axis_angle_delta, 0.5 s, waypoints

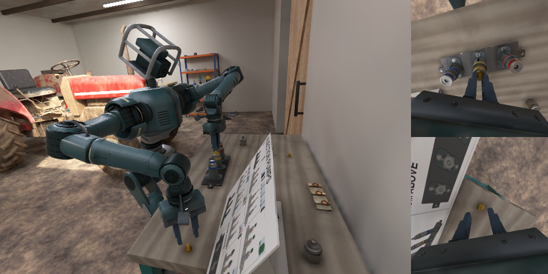R 475 -416 54, 1 0 -100, -57 -82 -1, 37. L 351 11 124, 0 -1 -100, 18 98 -1, 12. Base. Camera 760 -730 495, -49 79 -35, 86 50 -9

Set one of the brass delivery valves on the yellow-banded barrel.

right position: 0.0 0.0 -0.3
left position: 0.0 0.0 -0.4; gripper: 0.9
base: 0.0 0.0 0.0
